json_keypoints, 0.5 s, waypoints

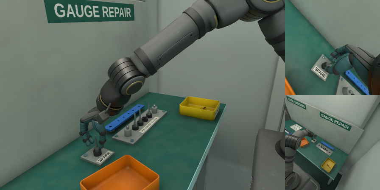R 545 228 845, 0 0 -100, 100 0 0, 25, tips 13 21 104, 20 58 106, 6 58 105. Base. Camera 199 552 1142, 48 -80 -35, -86 -51 -3
{"arm": {"points": [545.3, 228.7, 965.3, 523.0, 228.3, 845.4, 567.5, 228.5, 845.3], "thumb": [12.6, 20.6, 104.1], "index": [20.1, 57.9, 105.7], "middle": [5.7, 57.6, 105.3]}, "base": [0.0, 0.0, 0.000]}

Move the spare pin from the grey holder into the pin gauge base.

{"arm": {"points": [544.7, 227.7, 952.3, 522.5, 227.6, 832.2, 567.2, 227.8, 832.3], "thumb": [12.7, 20.5, 104.1], "index": [20.3, 58.4, 105.5], "middle": [5.8, 58.4, 105.1]}, "base": [0.0, 0.1, 0.000]}
